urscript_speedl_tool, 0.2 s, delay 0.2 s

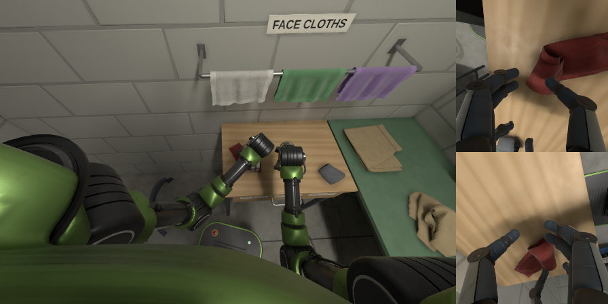R 257 730 362, 3 100 8, -34 9 -94, 40, tips 0 -29 145, 12 28 147, -12 28 147. L 123 750 361, 3 99 -16, -13 16 98, 42, tips 0 30 146, 12 -29 147, -12 -29 147. Base. Head 14 60. Camera 1637, 0 87 50, 100 0 0

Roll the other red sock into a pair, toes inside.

speedl(in_tool([0.000, 0.000, 0.000, 0.00, 0.00, 0.00]), a=5) # right
rq_move(174) # right
set_thumb([0.000, 0.000, 0.000]) # right
set_index([0.000, 0.000, 0.000]) # right
set_middle([0.000, 0.000, 0.000]) # right
speedl(in_tool([0.000, -0.007, 0.032, -0.61, 0.00, 0.18]), a=5) # left
rq_move(170) # left
set_thumb([0.000, 0.000, 0.000]) # left
set_index([0.000, 0.000, 0.000]) # left
set_middle([0.000, 0.000, 0.000]) # left
set_base([0.000, 0.000, 0.00])
set_head([0.00, 0.00])
